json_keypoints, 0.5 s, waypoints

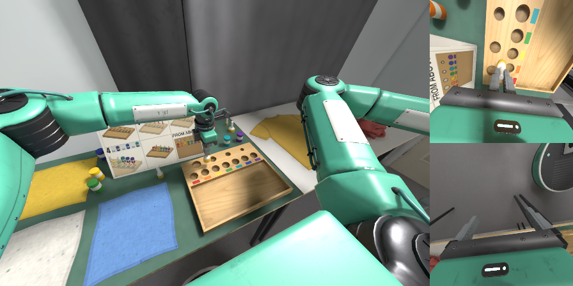R 80 -683 142, 0 0 -100, 0 100 0, 110. L 527 -165 120, 0 0 -100, -100 0 0, 9. Base. Camera 132 -36 531, 69 -29 -66, -39 -92 0
{"right": {"points": [80.4, -683.7, 261.8, 80.2, -748.5, 141.7, 80.2, -618.5, 141.9]}, "left": {"points": [527.2, -164.9, 239.9, 512.7, -165.3, 119.9, 541.6, -165.2, 119.8]}, "base": [0.0, 0.0, 0.000]}

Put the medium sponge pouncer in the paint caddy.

{"right": {"points": [80.4, -683.4, 261.9, 80.1, -748.3, 141.8, 80.1, -618.3, 141.9]}, "left": {"points": [547.9, -199.0, 216.5, 534.5, -199.7, 96.5, 562.3, -199.6, 96.6]}, "base": [-0.1, 0.1, -0.001]}
